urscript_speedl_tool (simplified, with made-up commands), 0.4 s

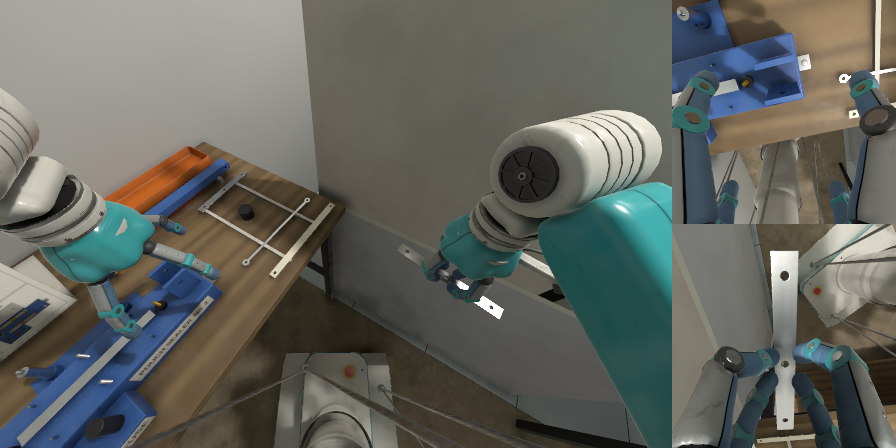R 173 327 134, 1 100 0, -100 1 -8, 20, tips 0 -14 122, 19 0 123, 0 19 123, -16 0 123. L -246 294 122, -1 100 0, -1 0 100, 126, tips 0 73 123, 72 0 123, 0 -73 123, -73 0 123. Base. Head 0 55. Camera 453, 0 82 57, 100 0 0

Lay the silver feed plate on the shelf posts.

right: speedl(in_tool([0.000, 0.000, 0.000, 0.00, 0.00, 0.00]), a=5)
right: rq_move(246)
right: set_thumb([0.000, 0.000, 0.000])
right: set_index([0.000, 0.000, 0.000])
right: set_middle([0.000, 0.000, 0.000])
right: set_ring([0.000, 0.000, 0.000])
left: speedl(in_tool([0.210, -0.190, 0.047, 0.00, 0.00, 0.70]), a=5)
left: rq_move(0)
left: set_thumb([0.000, 0.000, 0.002])
left: set_index([0.000, 0.000, 0.000])
left: set_middle([0.000, 0.000, 0.000])
left: set_ring([0.000, 0.000, 0.000])
set_base([-0.001, 0.000, 0.000])
set_head([0.00, 0.00])
